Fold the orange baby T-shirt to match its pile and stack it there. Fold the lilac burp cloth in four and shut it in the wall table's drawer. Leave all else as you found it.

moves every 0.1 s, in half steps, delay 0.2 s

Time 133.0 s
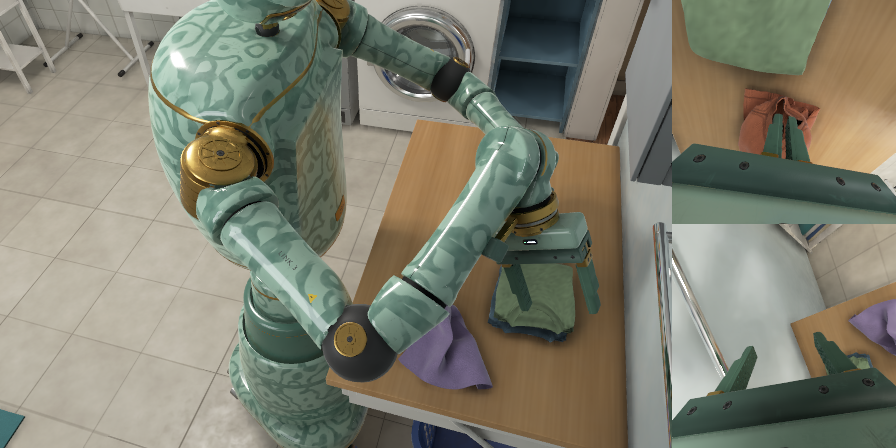C547 R562661358533585458424550541080e495648340 L580730458504599511404500529007e547675518

L500500503500500500503
hold
hold
hold
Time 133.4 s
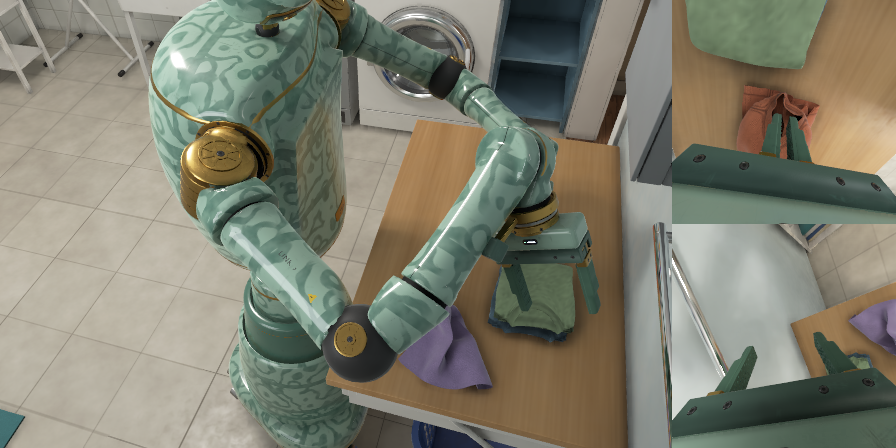C547 R562661358533585458424550541080e495648340 L580730459503600508404500529009e546675519

hold
L500504503498498501503
L501510504497498502491
L501518507494500502500
L503520508493500501500
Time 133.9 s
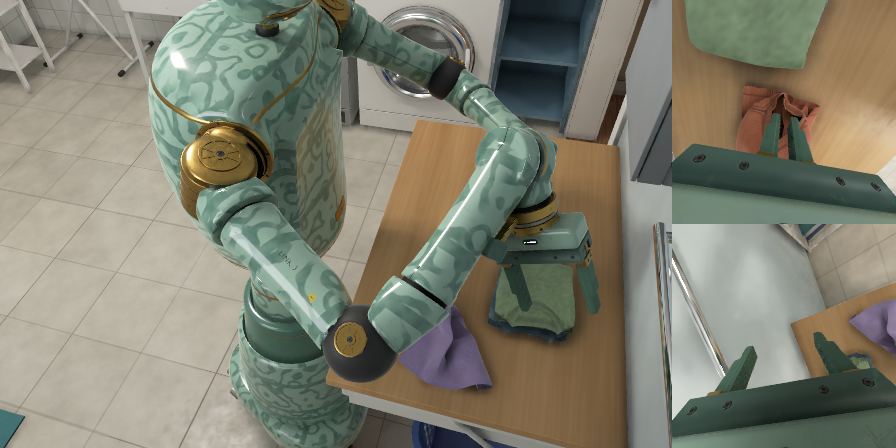C547 R562661358533585458424550541080e495648340 L580731460502600507404500528008e546676520

L502522506494500502500
L500524503494500502500
L497524500496500501500
L498524501496500501500
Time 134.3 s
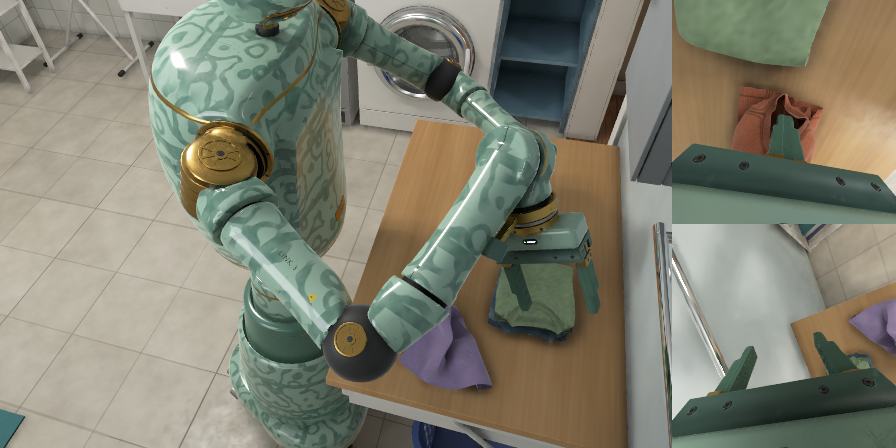C547 R562661358533585458424550541080e495648340 L580736461500600503404499528000e544678522

L500520500
L500516500497500500500
hold
hold
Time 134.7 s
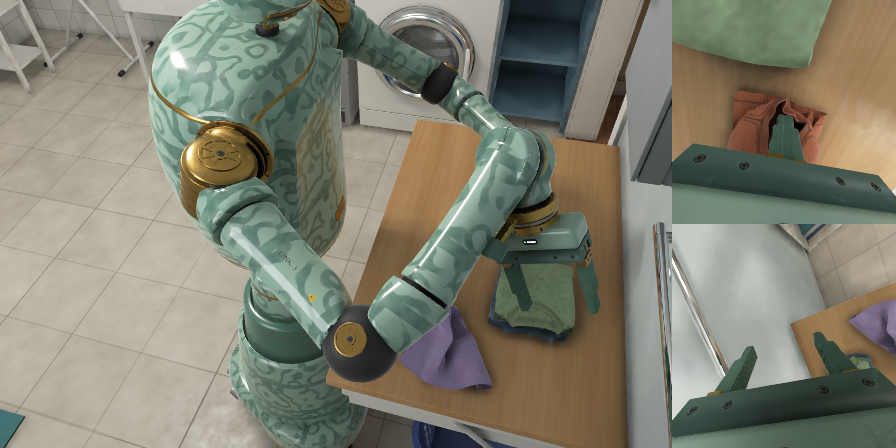C547 R562661358533585458424550541080e495648340 L580741461500600501404500528000e543680522

hold
L500500500500500500510
L500500500500500500509
hold
L499498498
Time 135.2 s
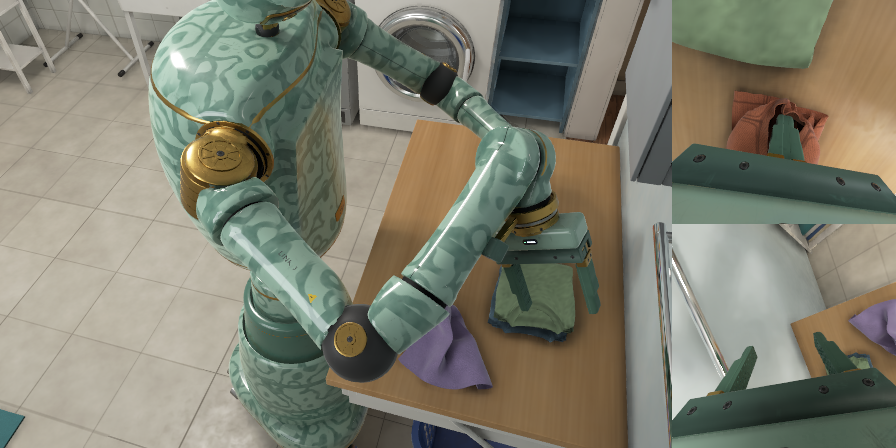C547 R562661358533585458424550541080e495648340 L580741461500600500404500528008e543681522

L499498498500500500508
hold
L500500500
hold
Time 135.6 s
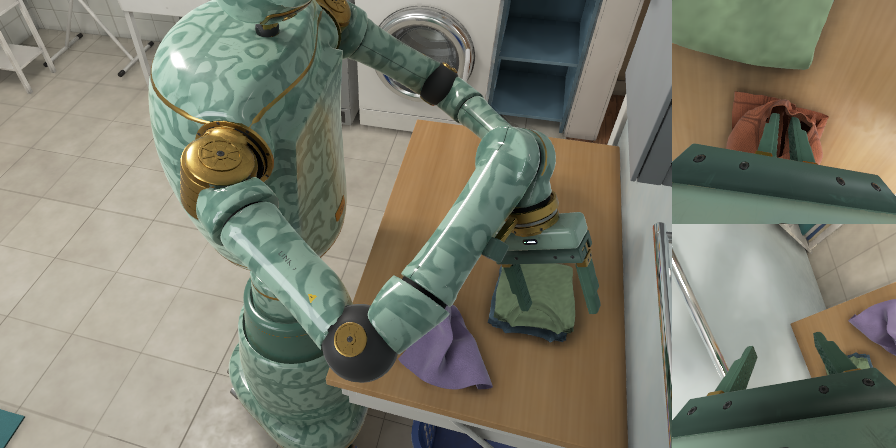C547 R562661358533585458424550541080e495648340 L580741460500600500404500528016e543680521

L500500500500500500508
hold
L500498497500500500508
hold
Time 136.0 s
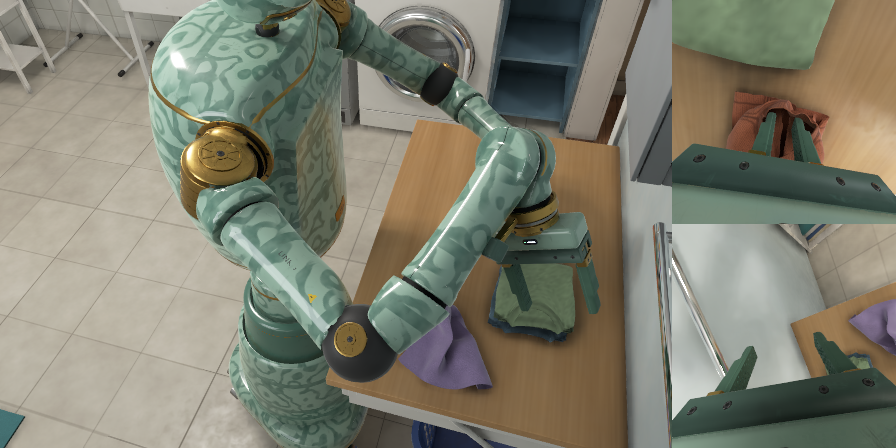C547 R562661358533585458424550541080e495648340 L580741460500600500404500528024e543681521

L502500499500500500508
L500500500
L500498497498500501508
hold
